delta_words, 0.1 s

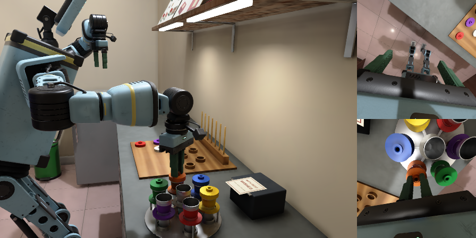R 1 349 725, 1 100 -1, -54 0 -84, 17. L -393 92 1393, 0 100 0, 57 0 -82, 110. Base. Camera 456, 0 26 97, 100 -1 0

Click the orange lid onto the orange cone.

R down 5 tipaway 0 open 15 L right 2 near 1 tipaway 0 B500500500
